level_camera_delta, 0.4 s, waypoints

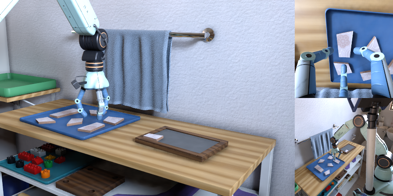R -177 311 1114, 0 100 0, -45 0 89, 58, tips 0 -38 146, 32 18 147, -31 18 147. Base. Camera 369, 0 22 97, 100 -1 0

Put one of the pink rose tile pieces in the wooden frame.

R498504504501500500502t500500500i500500500m500500500
